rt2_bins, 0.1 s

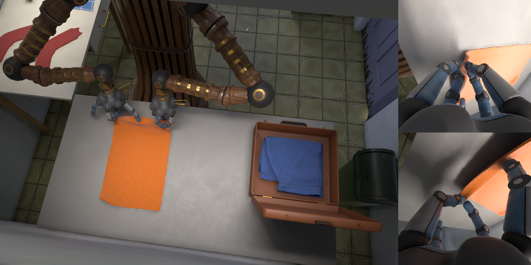R 442 -107 79, 33 0 -94, 94 2 33, 0, tips 0 -12 175, 116 0 177, 0 8 173, -115 0 177. L 438 145 74, 34 0 -94, 61 76 22, 0, tips 0 11 182, 13 -1 181, 1 -8 183, -13 5 180. Base. Camera 953 423 1477, -33 -7 -94, -15 99 -2

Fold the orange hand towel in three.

0 122 128 123 129 131 128 255 128 128 128 128 128 128 128 128 128 128 128 128 123 128 123 128 129 126 255 128 128 128 128 128 128 128 128 128 128 128 128 128 128 128
